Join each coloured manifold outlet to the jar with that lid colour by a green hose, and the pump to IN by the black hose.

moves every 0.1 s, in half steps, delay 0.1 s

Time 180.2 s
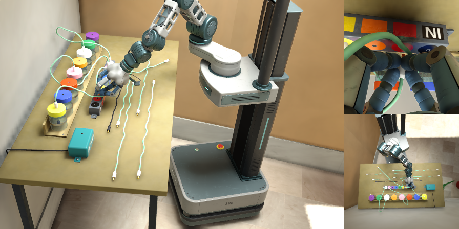C538 R437742601434575494455454424014t500486655i511500653m500519657r483500656e518642636

hold
hold
Ri498500499r508500496
Rt500501499
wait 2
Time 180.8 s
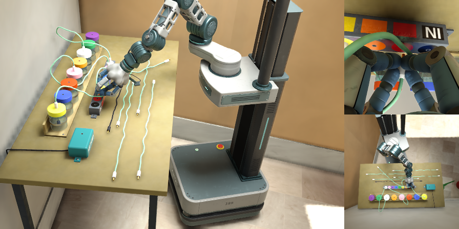C538 R437742601434575494455454424013t500487655i510500653m500519657r483500656e518642636

Rt500501500
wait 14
R500504498508502497500
R500510498513502493500
R500512498
R498510502504500498500
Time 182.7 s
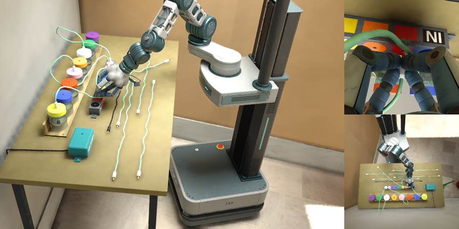C538 R437743600436577498453459422013t500487655i510500653m500519657r483500656e517643633

R500510502
R500510498e500510498
R500508498e500510498
Re500506500
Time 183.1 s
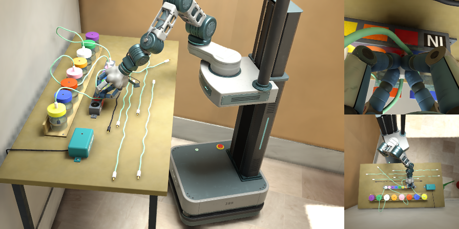C538 R437745600436577499453460421013t500487655i510500653m500519657r483500656e516644632

hold
hold
hold
hold
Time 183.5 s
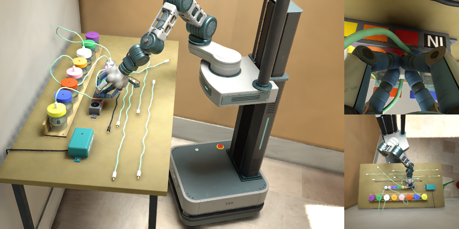C538 R437745600436577499453460422013t500487655i510500653m500519657r483500656e516645633

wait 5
R500508500t500504498i494500497m500485493r513500494
R500512500t500507496i490500494m500480490r518500491
R502516500t500507496i490500494
R502518500r518500491
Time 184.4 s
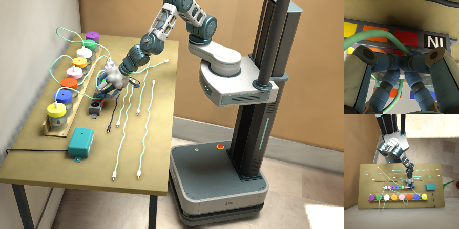C538 R437746600436577499453460422011t500489654i508500652m500518657r484500656e516645632

R500516500i491500495
R500514500
hold
hold
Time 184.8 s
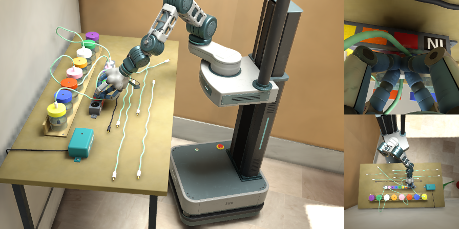C538 R437746600435576499453459422011t500489654i508500652m500518657r484500656e516646632

hold
hold
R498506498t500504498i494500496m500483491r515500492
R496500498502500494500t500497500i503500500m500492495r506500496
R492492497500500480500t500490503i513500504m500502499r495500500
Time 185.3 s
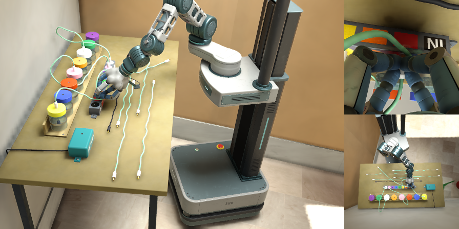C538 R437746600436577499453460422011t500488654i508500652m500518657r484500656e516646632

R488486499497502464500t500488503i516500505m500506501r492500501
R486482497494502454500m500506501r492500502
R486480499495500456500m500506501r493500502
R492486499498498472500m500502501r495500501
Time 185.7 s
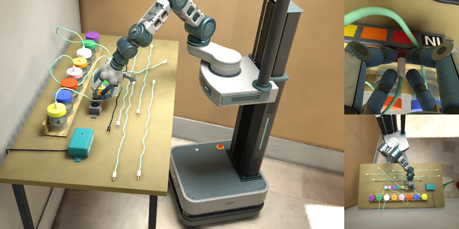C538 R435744600457590498443471423029t500476657i523500657m500524657r477500657e511644635

R496494500499500488500r496500500
Rm500499500
Rr499500500
Rr501500500
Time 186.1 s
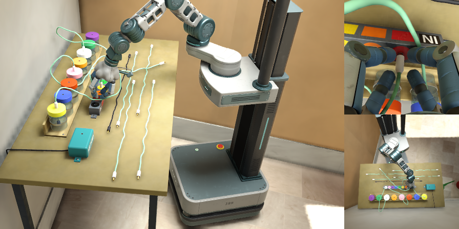C538 R435743600465593497441475423031t500476657i524500657m500525658r473500658e507644636

hold
Rt500509500i491500500m500490500r509500500
R500504502t500511500i488500500m500488500r512500500
R500506502498498500500t500510500m500492500r512500500
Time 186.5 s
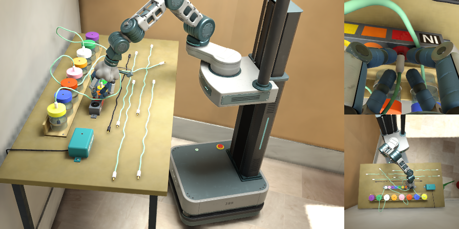C538 R434743600464593497441475423021t500480657i521500658m500520658r477500658e507644636

R500508502r501500500
R504512500t500505498i492500496m500489495r510500495
R504516496t500512494i482500490m500477488r523500488
R506516496t500516490i476500484m500470482r530500482
